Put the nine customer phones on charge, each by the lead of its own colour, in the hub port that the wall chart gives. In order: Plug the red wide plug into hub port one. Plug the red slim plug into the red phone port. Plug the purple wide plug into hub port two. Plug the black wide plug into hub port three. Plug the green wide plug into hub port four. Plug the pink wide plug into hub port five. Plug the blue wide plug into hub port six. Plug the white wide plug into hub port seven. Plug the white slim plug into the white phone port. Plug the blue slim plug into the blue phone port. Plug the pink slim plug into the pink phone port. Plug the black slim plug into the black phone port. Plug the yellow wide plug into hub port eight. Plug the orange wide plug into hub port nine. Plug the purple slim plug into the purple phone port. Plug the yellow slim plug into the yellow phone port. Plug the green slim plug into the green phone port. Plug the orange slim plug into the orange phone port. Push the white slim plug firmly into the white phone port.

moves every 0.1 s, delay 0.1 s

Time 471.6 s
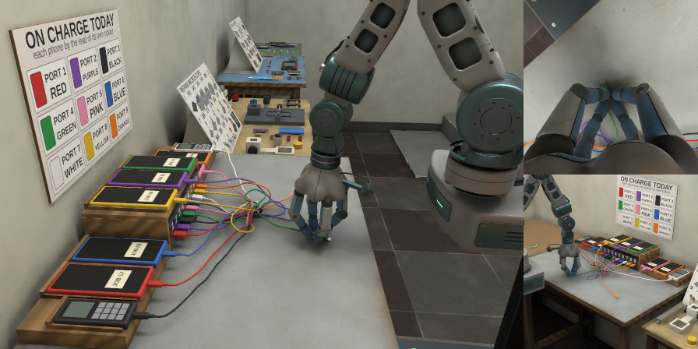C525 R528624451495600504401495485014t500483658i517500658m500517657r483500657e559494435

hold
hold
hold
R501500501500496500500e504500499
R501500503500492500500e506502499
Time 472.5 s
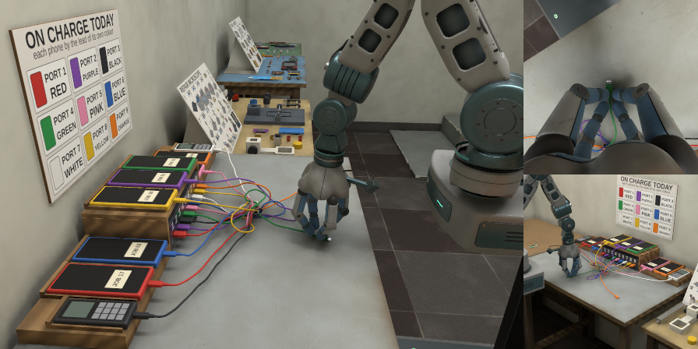C525 R529624452493600503404495473014t500483658i517500658m500517657r483500657e561494436

hold
hold
R498496495501498500500
R496492490501496500500t500506500i495500500m500495500r505500500
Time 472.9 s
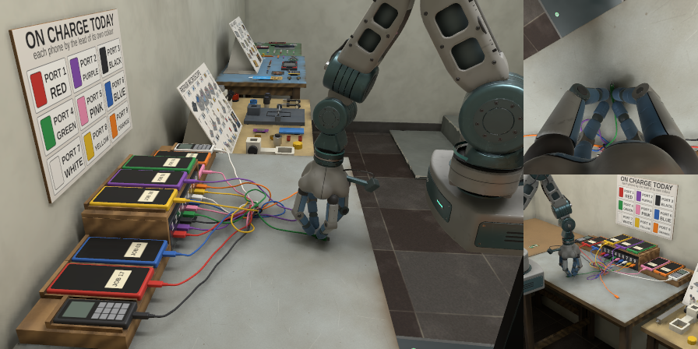C525 R530624453494600503404495472014t500483658i517500658m500517657r483500657e561494437

R495494487500495500500
R494498487500495500500t500506500i495500500m500495500
R496500492t500506500i495500500m500495500r505500500
R499500497500499500500t500506500i494500500m500495500r505500500
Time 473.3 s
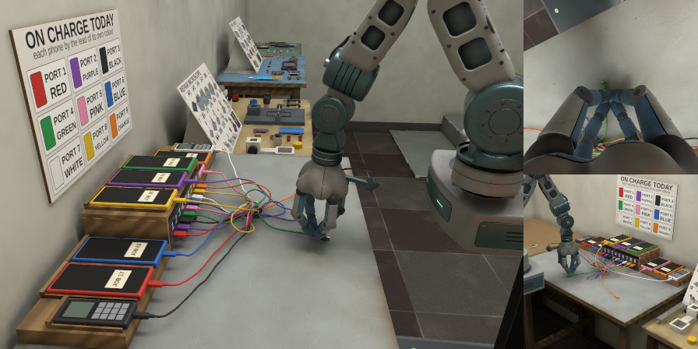C525 R528622448493600503406495465005t500488658i513500658m500513658r487500658e563493433

Ri494500499m500494499r506500499
R500500500t500504498m500496499r505500499
Rt500508496i491500496m500492496r508500496
Rm500492496
Rr508500496
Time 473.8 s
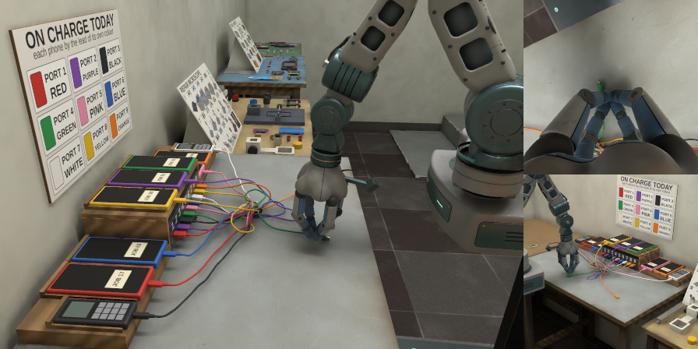C525 R527622447493600503407495464001t500490659i512500659m500511659r488500659e563493432

R500503503499499500500
R501506506t500507496
R502505508500498499500r507500496
R504502508500498499500i493500495
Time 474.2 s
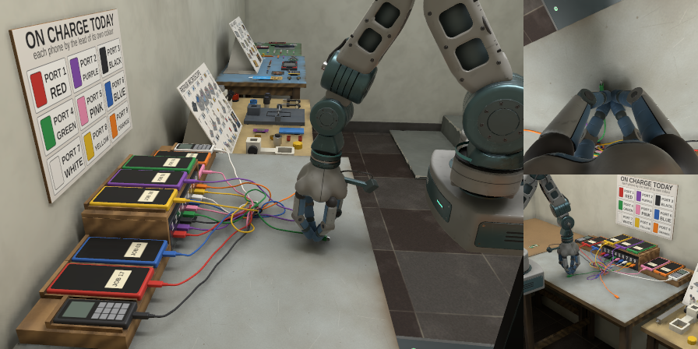C525 R528624449494600502407495463001t500491659i512500659m500511659r488500659e561494434

R504500508500498500500t500506497i493500496
R504500509500498500500
R503500508500498500500
R503500508500498500500r506500497
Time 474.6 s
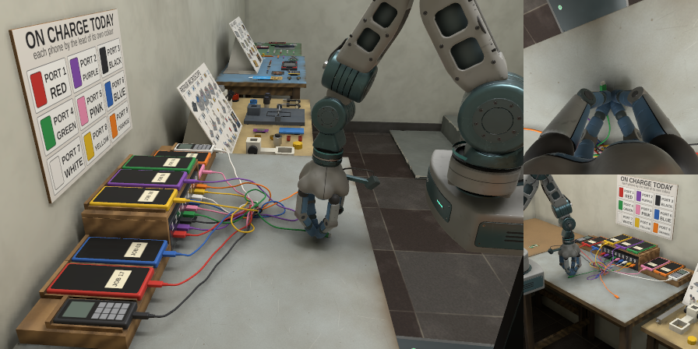C525 R529624452494600502408496460001t500491659i512500659m500510659r488500658e561494436

R503500508500498500500
R503500507t500505497
R502500504500499500500i494500496
hold
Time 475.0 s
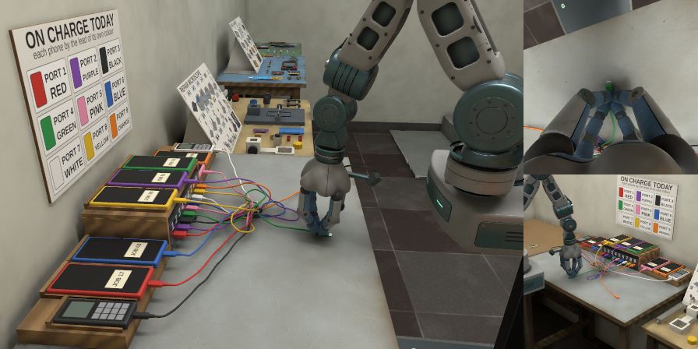C525 R530624455494600502409495458001t500491659i512500659m500510659r488500658e561494439

hold
hold
R500500501
R501501502t500505497i494500497r505500496
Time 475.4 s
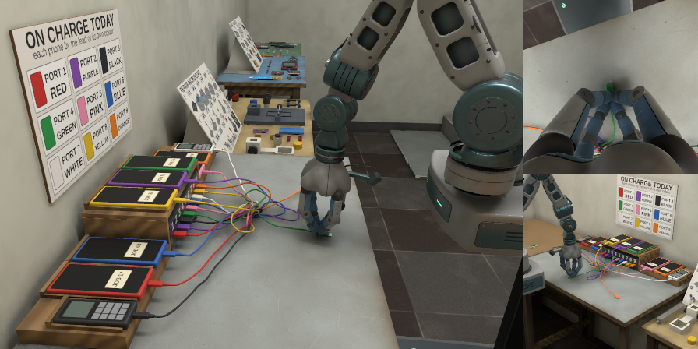C525 R531624455494600502410495458001t500491658i512500658m500510659r488500658e561494439

R501501503
hold
Rr505500497
Rt500504498m500494497
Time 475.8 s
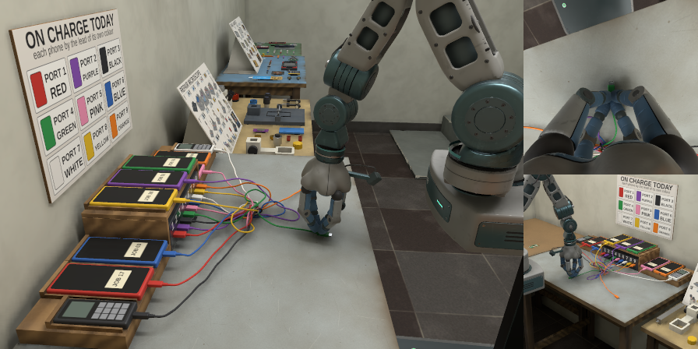C525 R531624456494600502410495458000t500491658i512500658m500510658r488500657e561494440

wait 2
R500501501500500499500i495500497
R500503501499500497500
R499504500498500495500
R499504500498500495500
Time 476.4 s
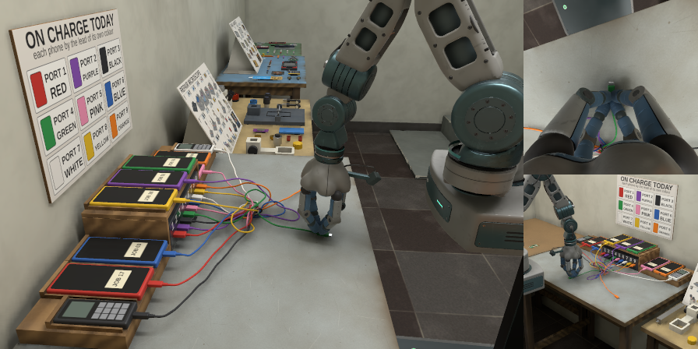C525 R531625456496600501409497458000t500491658i512500658m500510658r488500657e560494440

R499504500498500496500t500507496i490500495m500490494r510500495
R499502500t500510495i486500493m500486492r514500493
R500502500i485500493
Rr514500493
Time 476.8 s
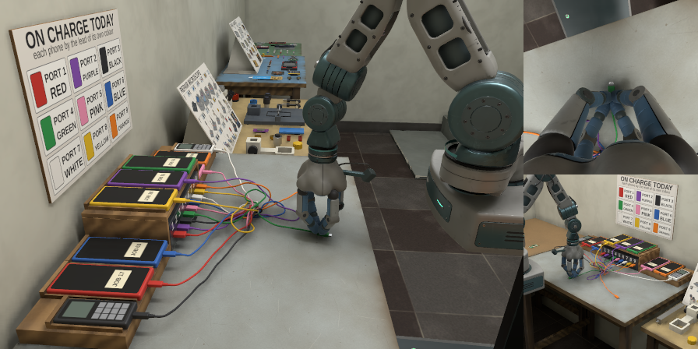C525 R531625456502600499409501458000t500491657i512500657m500509658r488500657e557495441

Rt500510495i485500493r514500493
hold
Rr515500493
R500500500t500511495
hold
Ri484500492m500486492
hold
R500501500t500510495i485500493m500487493
R500502500t500504496i492500495m500493495r508500495
R500503500t500496498i501500498m500502498r499500498
Rt500492499i506500499m500507499r495500499
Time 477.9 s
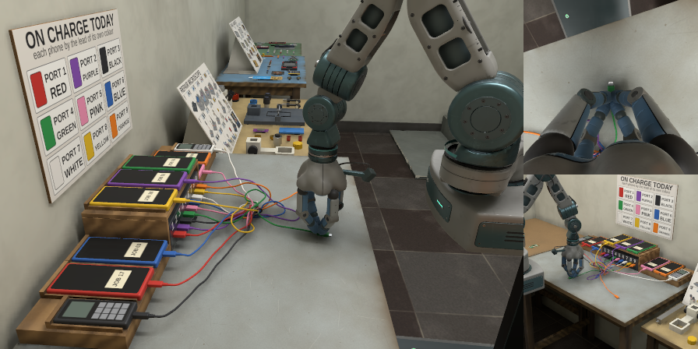C525 R531625456502600499409501458000t500491658i511500658m500510658r489500658e558495441

Rm500506500r495500500
hold
Ri505500502
hold
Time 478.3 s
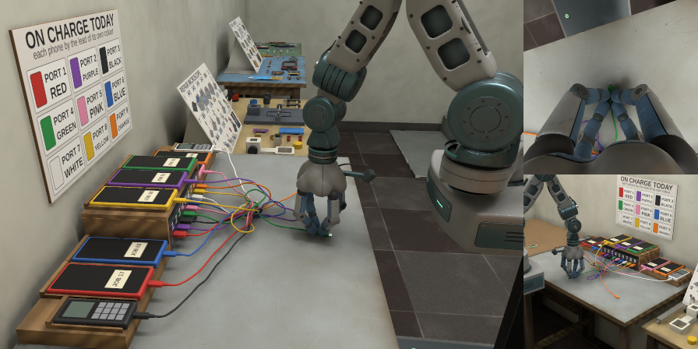C525 R531625456502600499409501458012t500484657i514500656m500515657r484500657e557495441

R500501500r501500500
R500502500
Rt500501500i505500503
hold
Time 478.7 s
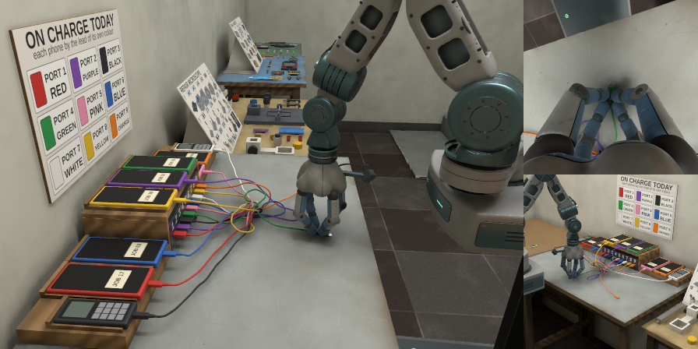C525 R531625456502600499409501458013t500483657i514500656m500516657r484500658e557495441

Ri506500503
Ri506500503
Ri507500504
hold
Ri508500504
R500500500
Ri509500504
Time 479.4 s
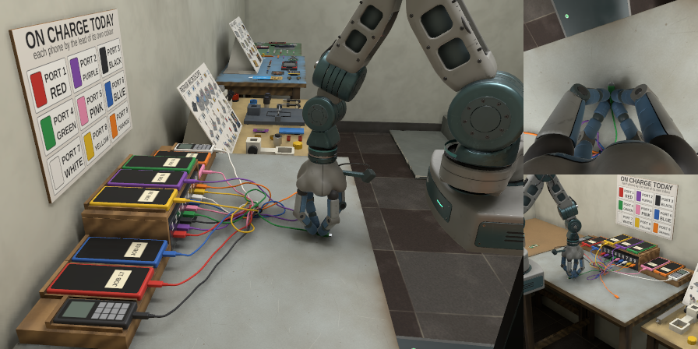C525 R531625456502600499409501458012t500484657i514500657m500516657r484500657e557495441

hold
Ri503500501
Ri496500498
Ri494500497
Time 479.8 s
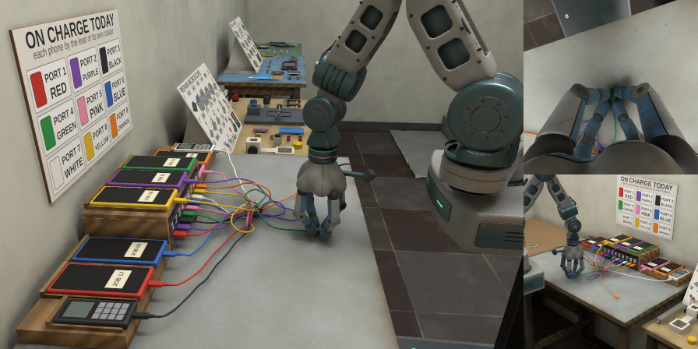C525 R531625456502600499409501458012t500484657i522500660m500516657r484500657e557495441

Rt500498500i497500497m500502500r498500500
Ri499500499
R500501500
R500502500
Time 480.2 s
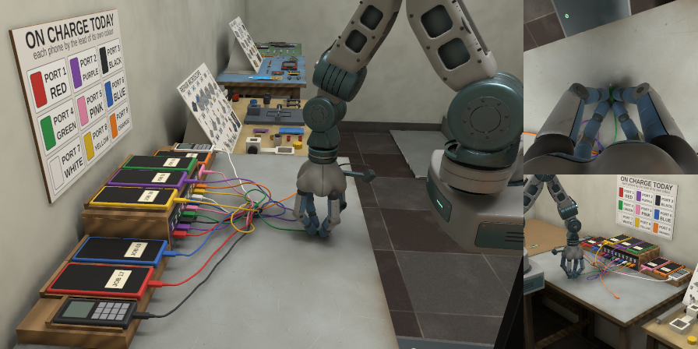C525 R531625456502600499409501458015t500483657i518500657m500517657r483500657e557495441

R500502501
hold
hold
R500501500
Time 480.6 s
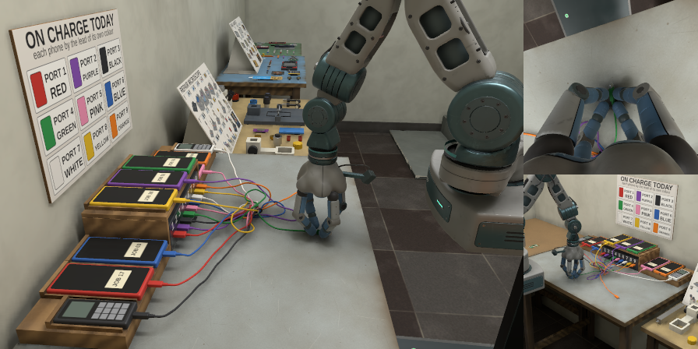C525 R531626456502600499409501458016t500482657i518500658m500518657r483500657e557496442

hold
hold
R500499500t500497500i502500499m500503500r497500500
R500497500i503500499m500504500
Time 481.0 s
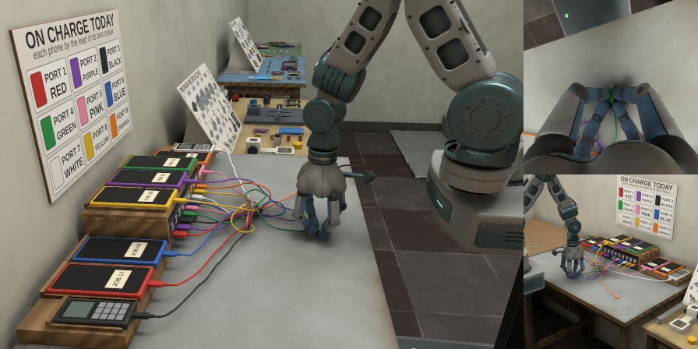C525 R531626456502600499409501458016t500482657i518500658m500518657r483500657e557496442

R501492503501500501500
R502488506501500502500i501500500m500501500
R504491510502500505500
R504497513503500506500
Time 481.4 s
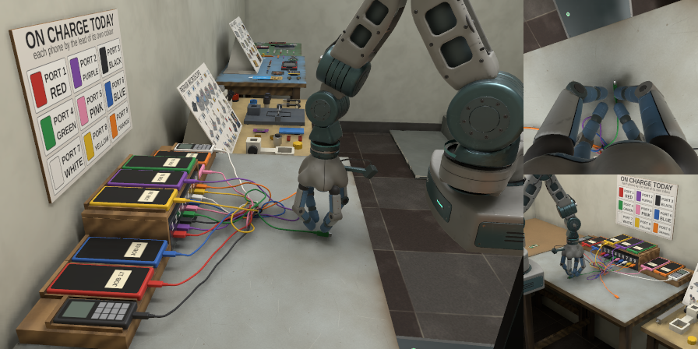C525 R531622458499600500409499458022t500480657i521500657m500521657r480500657e560494441

R503499508502500504500
R500500503
hold
Rt500504500i496500500m500496500r505500500
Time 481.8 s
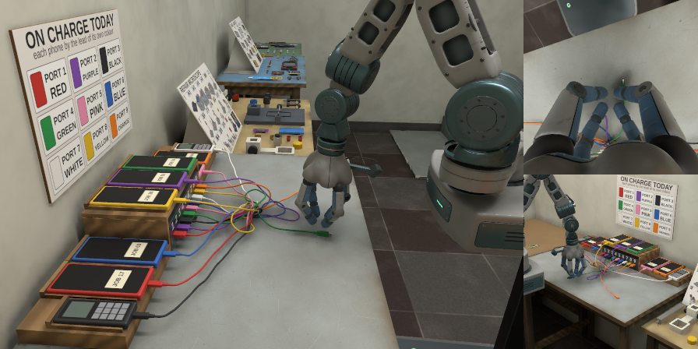C525 R532622461494600503410496458022t500480657i521500657m500521657r480500658e563492442

hold
Rt500504500i496500500m500496500r505500500
Rt500505500i496500500m500496500r505500500
Ri496500500m500496500r505500500
